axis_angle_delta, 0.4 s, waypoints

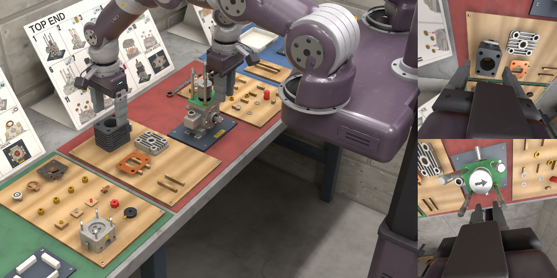R 383 -3 1001, 0 0 -100, 0 -100 0, 25. L 591 194 961, 0 0 -100, -100 9 0, 74. Base. Camera -291 1036 1771, 46 -66 -59, -82 -58 2

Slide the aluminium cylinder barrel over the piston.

right position: 0.0 -1.0 0.8; rotation: 0.02 0.62 -0.78 0.3
left position: 0.0 0.0 -1.4; rotation: -0.40 -0.34 0.85 0.4
base: 0.0 0.0 0.0
